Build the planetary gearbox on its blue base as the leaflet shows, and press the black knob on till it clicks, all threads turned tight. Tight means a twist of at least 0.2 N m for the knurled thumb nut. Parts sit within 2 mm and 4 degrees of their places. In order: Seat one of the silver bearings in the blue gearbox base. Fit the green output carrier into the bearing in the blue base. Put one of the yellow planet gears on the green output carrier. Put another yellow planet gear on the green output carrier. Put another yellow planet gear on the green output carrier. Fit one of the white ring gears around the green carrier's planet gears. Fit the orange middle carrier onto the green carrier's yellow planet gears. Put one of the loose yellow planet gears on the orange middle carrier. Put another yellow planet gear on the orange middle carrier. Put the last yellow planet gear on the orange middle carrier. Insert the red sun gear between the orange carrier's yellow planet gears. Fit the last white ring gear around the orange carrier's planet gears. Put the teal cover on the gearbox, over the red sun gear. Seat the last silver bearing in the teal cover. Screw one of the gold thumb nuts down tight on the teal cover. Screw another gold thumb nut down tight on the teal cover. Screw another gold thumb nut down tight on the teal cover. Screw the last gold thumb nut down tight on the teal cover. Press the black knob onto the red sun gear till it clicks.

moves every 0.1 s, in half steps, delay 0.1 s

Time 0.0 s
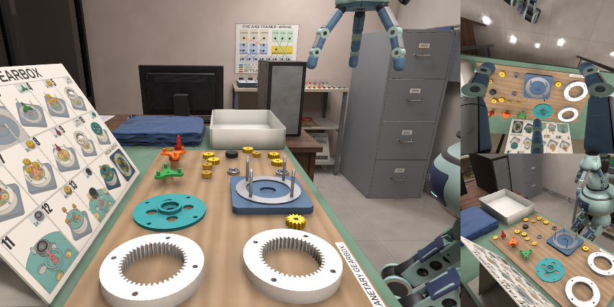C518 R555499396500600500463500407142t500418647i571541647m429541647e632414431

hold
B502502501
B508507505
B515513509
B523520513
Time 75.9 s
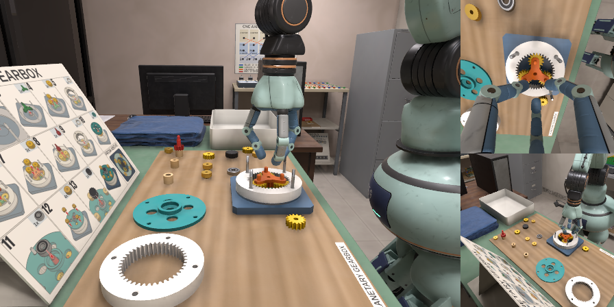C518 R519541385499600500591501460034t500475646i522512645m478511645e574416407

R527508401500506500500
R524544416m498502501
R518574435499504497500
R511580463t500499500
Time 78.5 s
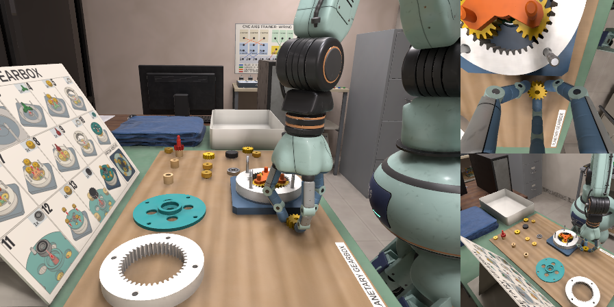C518 R526563362500600500590500456026t500479647i518510647m482510647e560426391

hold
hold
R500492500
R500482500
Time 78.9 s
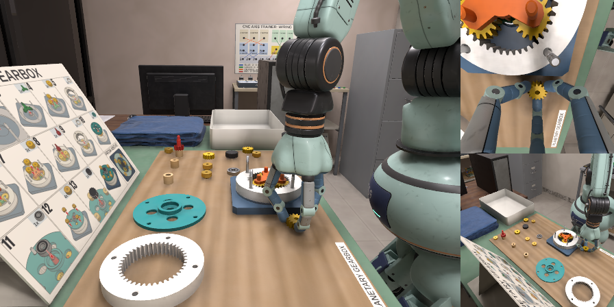C518 R526563362500600500590500456025t500480646i518510646m482510646e560426391

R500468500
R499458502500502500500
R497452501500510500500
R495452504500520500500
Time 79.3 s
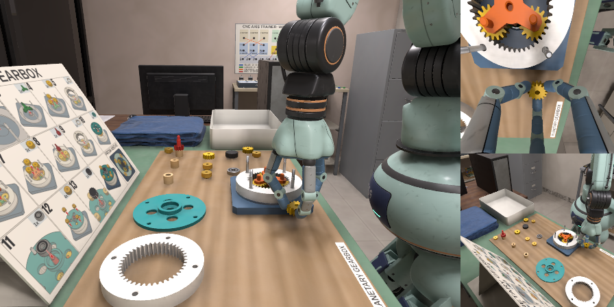C518 R525554363499600500588500453025t500480646i518510646m482510646e566421395

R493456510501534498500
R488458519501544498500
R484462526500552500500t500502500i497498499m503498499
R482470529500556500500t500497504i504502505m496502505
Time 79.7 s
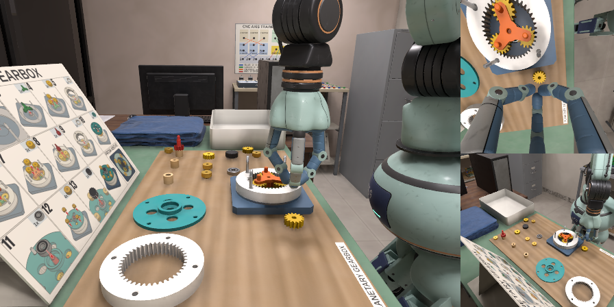C518 R524545366500600500573500432004t500488643i508505642m493504641e571418398

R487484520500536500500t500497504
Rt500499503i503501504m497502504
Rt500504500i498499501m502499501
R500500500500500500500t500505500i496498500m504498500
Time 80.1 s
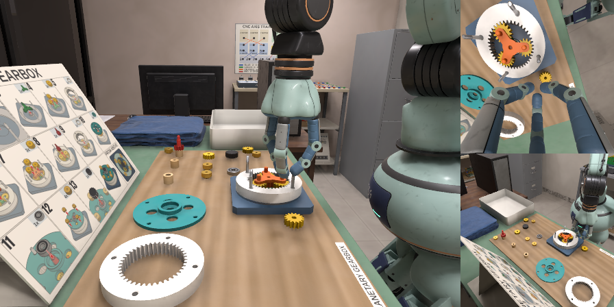C518 R522542369500600500557500418011t500486647i512507646m489506646e573417401

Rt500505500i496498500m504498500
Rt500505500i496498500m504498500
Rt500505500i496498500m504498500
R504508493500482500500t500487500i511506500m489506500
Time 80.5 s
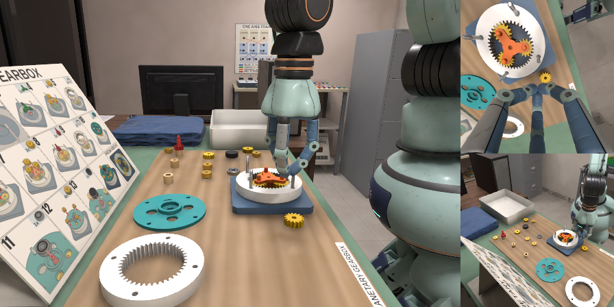C518 R522542369500600500557500418001t500492647i508505647m493504647e573417401

R512520481500450500500t500479500i518510500m482510500
R518534475500434500500t500480500
R518548475500438500500m488507500
R511554483500458500500
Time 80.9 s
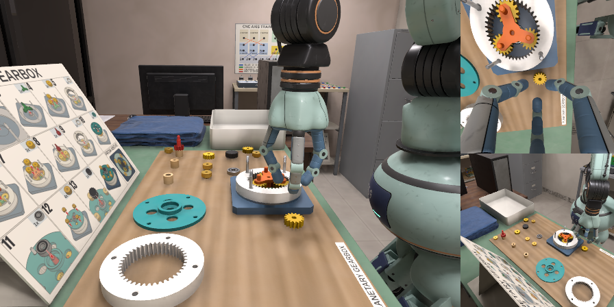C518 R525549365500600500585500447039t500472647i524514647m477513647e569420397

R506552492500482500500
R503540499500496500500
hold
hold
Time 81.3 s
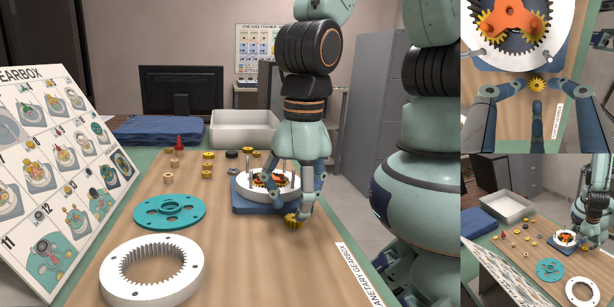C518 R525558364500600500589500454043t500471647i526515647m474515647e564423394

R500500500
hold
R500506500
R500512500
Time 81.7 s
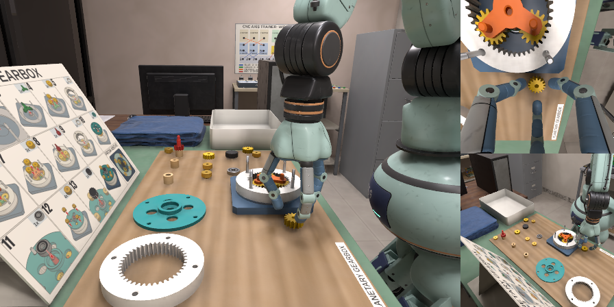C518 R525558364500600500589500454043t500471647i526515647m474515647e563423393

R500518500
R498520499
R500518500t500505500i495497500m505497500
R500512500
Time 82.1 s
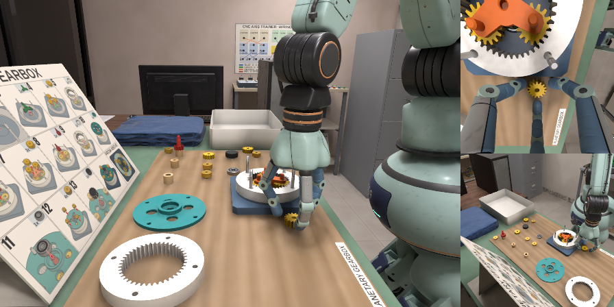C518 R525562364500600500589500454043t500471647i526515647m474515647e561425392

Rt500502499i498499499m502499499
R500502500t500505498i494497498m505497498
Rt500506500i495497500m504497500
Rt500504500i496498500m503498500
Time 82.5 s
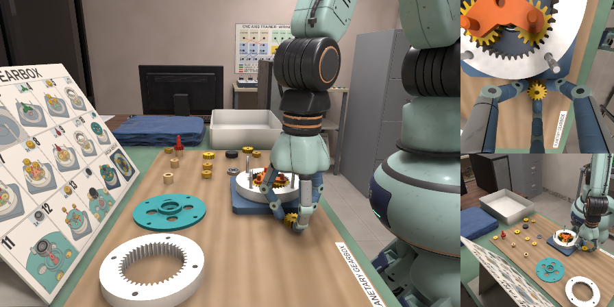C518 R525563364500600500589500454031t500477646i520512646m479512646e560426391

Rt500504501i497498501m502499501
R500500500t500502499i497498499m502499499
Rt500505497i493496496m506496497
Rt500508496i489494494m511494495
Rm510494495
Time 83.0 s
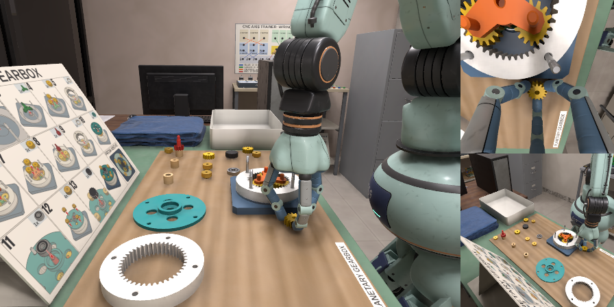C518 R525563364500600500589500454026t500480646i517510646m481511646e560426391

Ri491495496
hold
Rm509495496
hold
R500498500
R500492500
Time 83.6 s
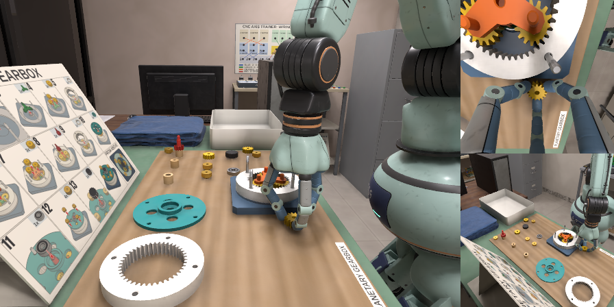C518 R525563364500600500589500454025t500480646i517510646m482510646e560426391

R500482500
R500470500
R500460500
R499454502500506500500
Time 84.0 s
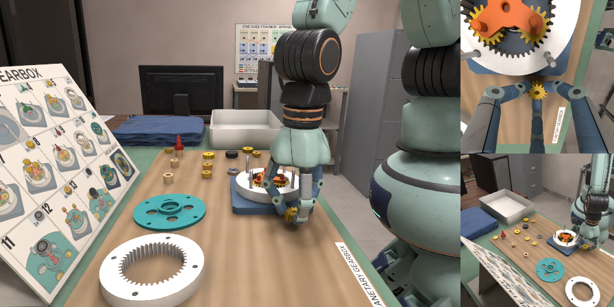C518 R525559364500600500589500454025t500480646i517510646m482510646e562424393

R498452504500514500500
R494454508500528500500
R490456515500542500500
R485464524500550500500
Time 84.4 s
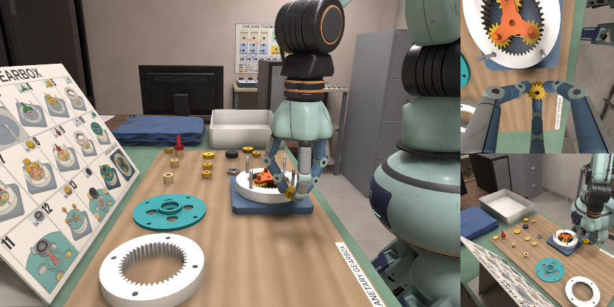C518 R525549365500600500583500444025t500480646i517510646m482510646e569419397

R482468529501556498500
R478474534501562498500
R476480537500564500500
R475486539500562500500
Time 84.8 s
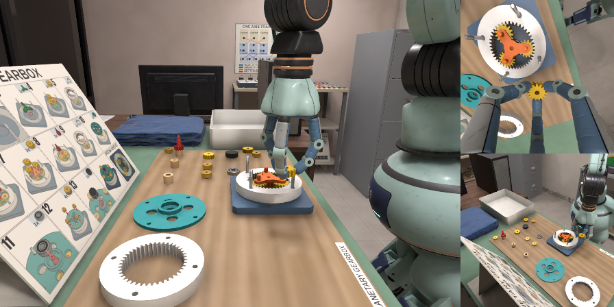C518 R521541371500600500553500415025t500480646i517510646m482510646e573417402

R477490540500562500500
R476496542503560499500
R476502542503554499500
R478512538500546500500
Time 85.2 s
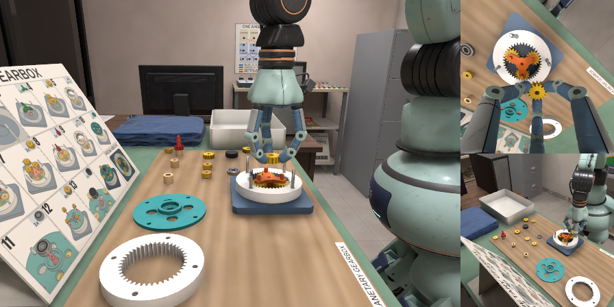C518 R516539379500600500509500400025t500480646i517510646m482510646e573417405

R481522531500538500500
R489532517502522501500
R497536505
R500524500
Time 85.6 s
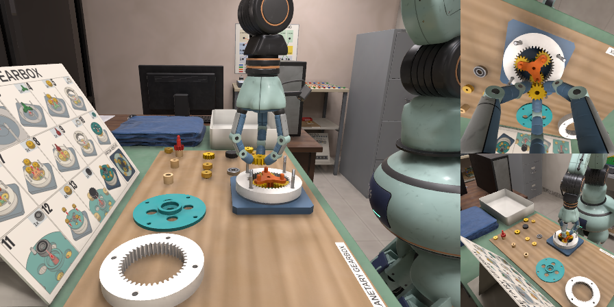C518 R512544386500600500482500402025t500480646i517510646m482510646e568419406

R500508500500500500500
hold
hold
hold
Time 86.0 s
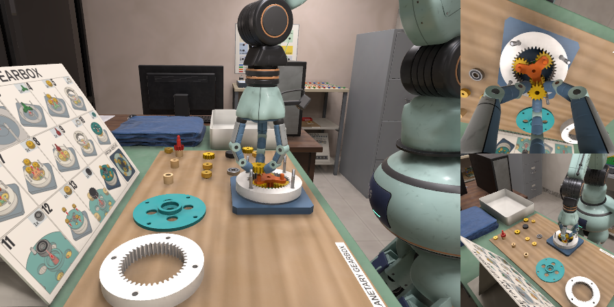C518 R512547386500600500481500402025t500480646i517510646m482510646e566420405

R501502498500502500500
R504504497500504500500
R504506497500504500500
R501508498
R500510500
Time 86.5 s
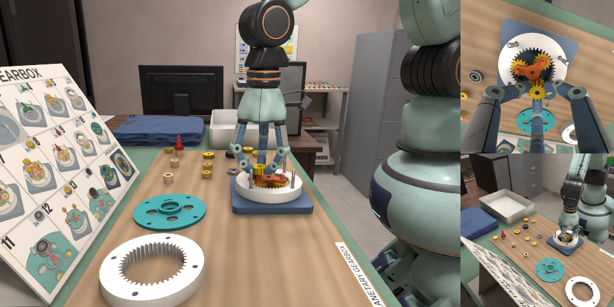C518 R512548386500600500479500402025t500480646i517510646m482510646e566420405

R499510502i492494496
R499510502
R499508502
R499508502
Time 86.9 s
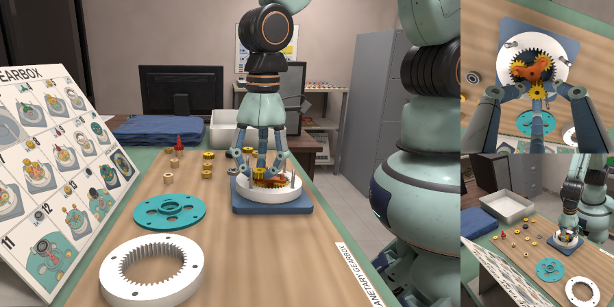C518 R512550386500600500479500402025t500480646i517510646m482510646e564421404

R499510502
R499508502
R500506500
hold
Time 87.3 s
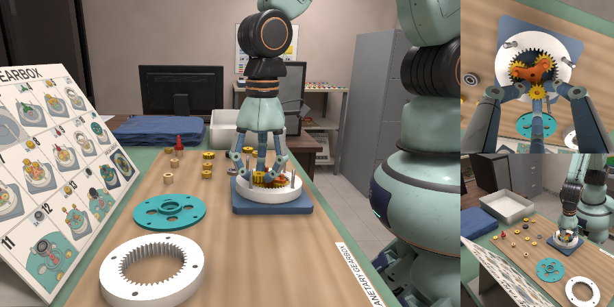C518 R512552386500600500479500402025t500480646i517510646m482510646e563422404

hold
R500500500
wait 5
Rt500504499i495498498m505497498
Rt500501500i499500500m501500500
Rt500498500i502501500m498501500
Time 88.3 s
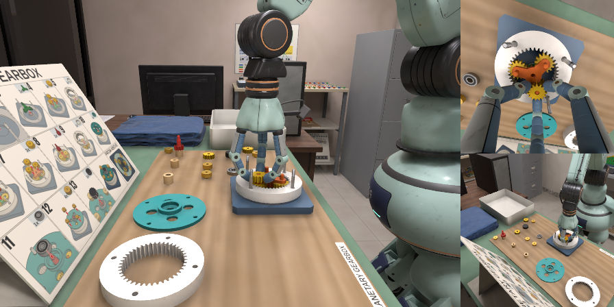C518 R512552386500600500479500402025t500480646i517510646m482511646e563422404

Rt500496500i504502500m496502500
Rt500496500
Rt500497500
Rt500497500i502501500
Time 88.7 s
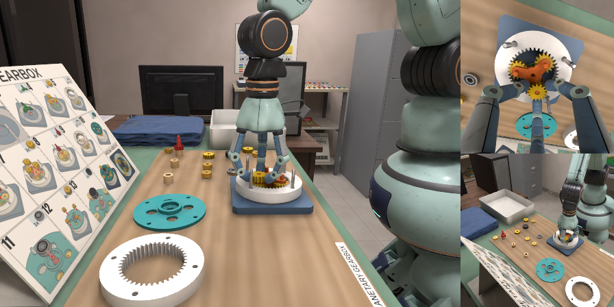C518 R512552386500600500479500402032t500476646i520512646m479512646e563422404

Ri502501500
hold
Rm499501500
R502492501
R502478501
R499462502
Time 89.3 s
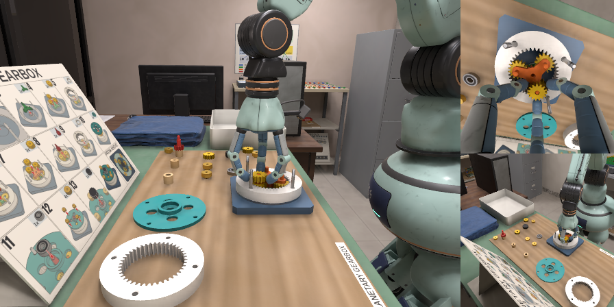C518 R512550386500600500479500402037t500473646i523513646m477513646e565421405

R497446505
R486446527t500497500i503502500m498501500
R473464560
R461484588500500500500
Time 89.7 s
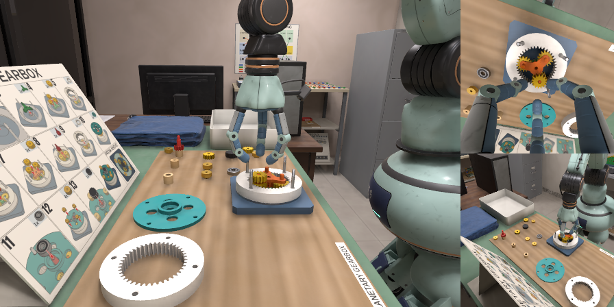C518 R511541388500600500479500402038t500473646i523513646m477514646e570418407

R455496598
R456504601
R455508603
R455512603502498501500
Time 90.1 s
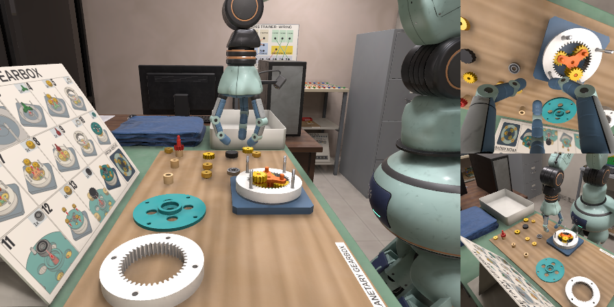C518 R502539409500600499479499402043t500471646i526515646m475515646e567419413

R456518601
R456524601
R455530598
R457540595
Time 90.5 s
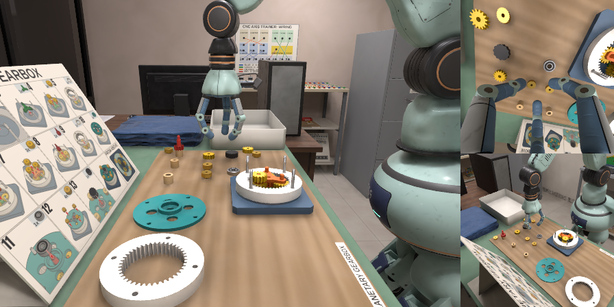C518 R492542431500600499480499402043t500471646i526515646m475515646e558425420

R462550589502498501500
R471554568
R484554539
R492542516
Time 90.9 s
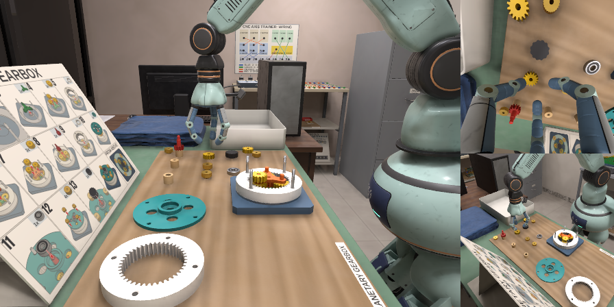C518 R484552449501600499481499402043t500471646i526515646m475515646e547435429

R497520505
R500506500
hold
hold
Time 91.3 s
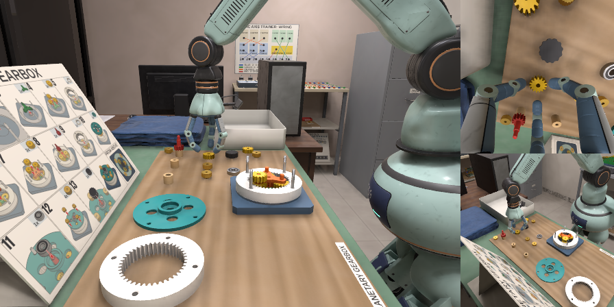C518 R483558451500600500481500402043t500471646i526515646m475515646e544438431

R503508499
R504516497
R503520499
R500518500t500505500i496498500m503498500
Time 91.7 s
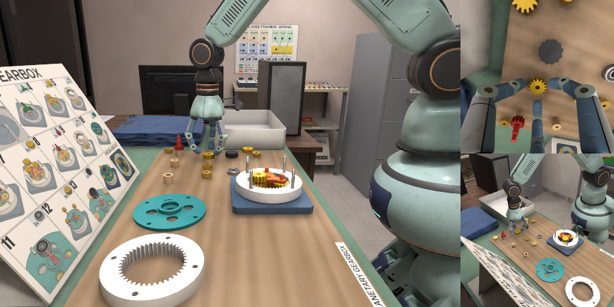C518 R483560451500600500481500402043t500471646i526515646m475515646e543439431

R500514500
R500508500
Rt500501500i499499500
R500502500t500504498i495497498m505497498
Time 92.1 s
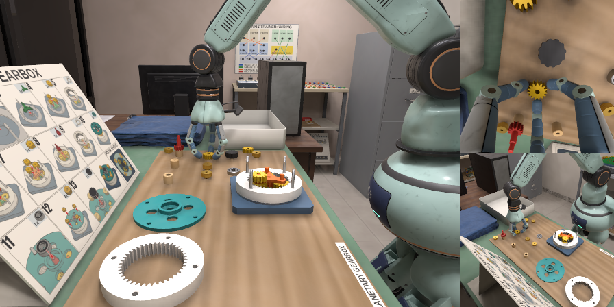C518 R483562451500600500481500402036t500475646i523513646m477513646e543440431

Rt500501500i499499500m501499500
Rt500504499i495497499m505497499
Rt500506498i492496497m507496497
Rt500508497i491495496m509495496
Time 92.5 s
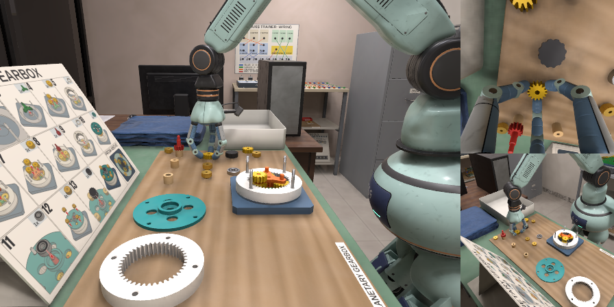C518 R483563451500600500481500402029t500478646i519511646m481511645e542440431

Ri491495497
Ri492495497
Rt500506498
hold
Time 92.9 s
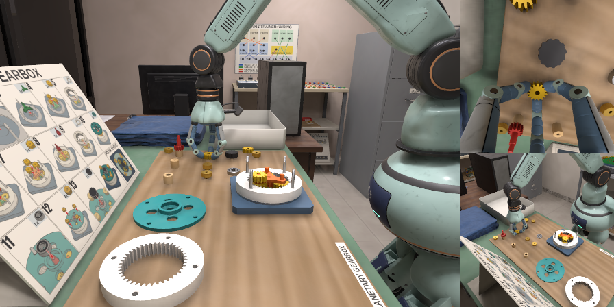C518 R483563451500600500481500402025t500480645i518510645m482510645e542440431

Rm508496497
R500498500
R500492500
R501482498
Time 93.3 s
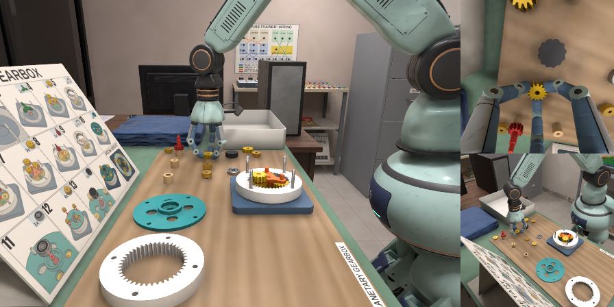C518 R483562451500600500481500402025t500480645i518510645m482510645e543440431

R505464494500498500500
R510450485500494500500
R522440462500490500500
R537440438500488500500
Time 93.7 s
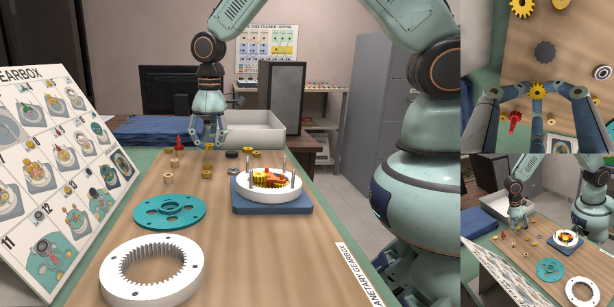C518 R485554449500600500484500401025t500480645i518510645m482510645e546436429

R547448423500486500500
R551458416500484500500
R553468413498482499500
R554476411499482497500
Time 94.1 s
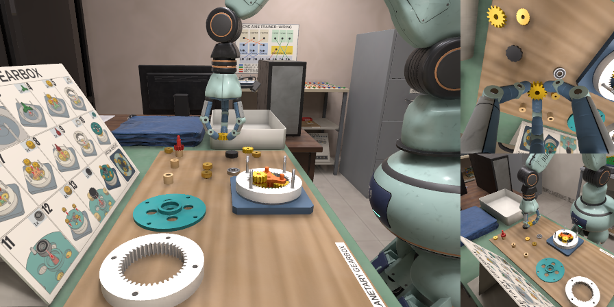C518 R495543432499600501495501400025t500480645i518510645m482510645e559425421

R554482411499482497500
R554486411498482499500
R555488409498482499500
R555492409498482499500
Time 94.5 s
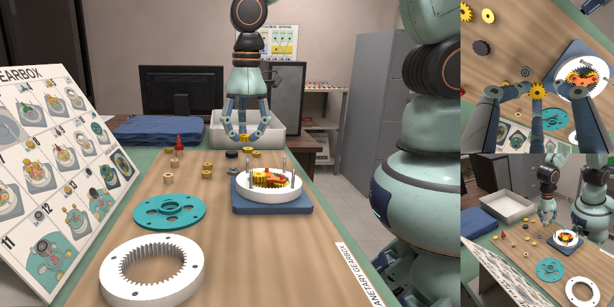C518 R509539410499600501510501401025t500480645i518510645m482510645e572417413

R555498409499484497500
R554504411499486497500
R549512420498486499500
R541522436498488499500
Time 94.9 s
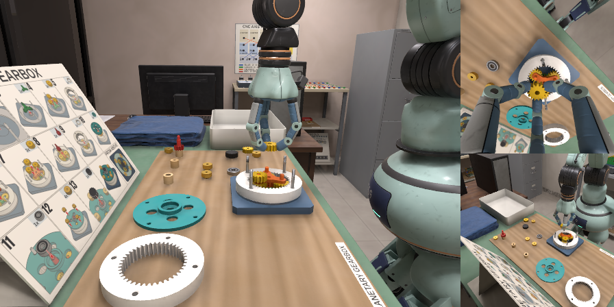C518 R519539393499600501520501402025t500480645i518510645m482510645e577415410

R523534460
R508540484
R501526498
R500510500
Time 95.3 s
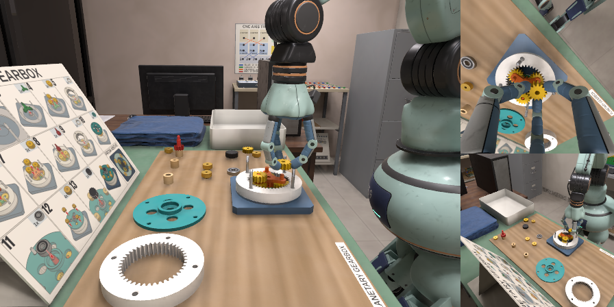C518 R523546386500600501524501403025t500480645i518510645m482510645e575416407

hold
R500500500
R500500500498498499500
R500502500498494499500
